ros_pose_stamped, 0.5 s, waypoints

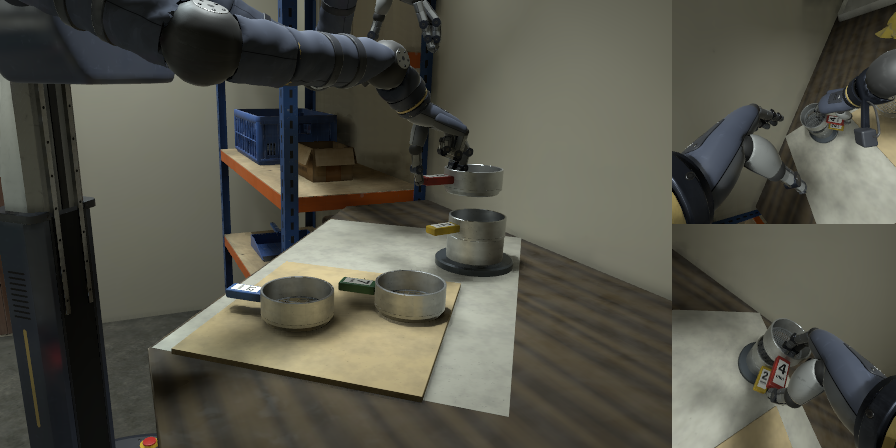R 601 170 178, 4 12 -99, 73 68 11, 55, tips 15 10 124, 23 80 125, 6 80 125, -10 43 56, -22 42 50. L 505 263 397, 0 0 -100, -100 0 0, 96, tips 15 12 123, 21 -106 124, 4 -106 125, -13 -107 122, -28 -104 102. Camera 741 -796 348, -31 91 -26, 95 32 1
right_pose: {position: {x: 0.6007, y: 0.1704, z: 0.1781}, orientation: {x: -0.396, y: -0.916, z: -0.062, w: 0.005}}
right_gripper: {position: 0.0551}
right_thumb: {thumb_x: 0.0147, thumb_y: 0.0100, thumb_z: 0.1244}
right_index: {index_x: 0.0232, index_y: 0.0802, index_z: 0.1253}
right_middle: {middle_x: 0.0058, middle_y: 0.0801, middle_z: 0.1252}
right_ring: {ring_x: -0.0099, ring_y: 0.0425, ring_z: 0.0557}
right_little: {little_x: -0.0220, little_y: 0.0418, little_z: 0.0505}
left_pose: {position: {x: 0.5048, y: 0.2627, z: 0.3970}, orientation: {x: -0.707, y: 0.707, z: 0.000, w: 0.000}}
left_gripper: {position: 0.0960}
left_thumb: {thumb_x: 0.0151, thumb_y: 0.0120, thumb_z: 0.1231}
left_index: {index_x: 0.0211, index_y: -0.1057, index_z: 0.1242}
left_middle: {middle_x: 0.0040, middle_y: -0.1062, middle_z: 0.1253}
left_ring: {ring_x: -0.0125, ring_y: -0.1069, ring_z: 0.1215}
left_little: {little_x: -0.0282, little_y: -0.1044, little_z: 0.1022}

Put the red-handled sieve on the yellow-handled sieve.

right_pose: {position: {x: 0.6147, y: 0.1778, z: 0.1784}, orientation: {x: -0.372, y: -0.926, z: -0.066, w: 0.003}}
right_gripper: {position: 0.0399}
right_thumb: {thumb_x: 0.0167, thumb_y: 0.0360, thumb_z: 0.1204}
right_index: {index_x: 0.0225, index_y: 0.0672, index_z: 0.1235}
right_middle: {middle_x: 0.0058, middle_y: 0.0684, middle_z: 0.1224}
right_ring: {ring_x: -0.0101, ring_y: 0.0427, ring_z: 0.0556}
right_little: {little_x: -0.0216, little_y: 0.0419, little_z: 0.0503}
left_pose: {position: {x: 0.5042, y: 0.2624, z: 0.3970}, orientation: {x: -0.707, y: 0.707, z: 0.000, w: 0.000}}
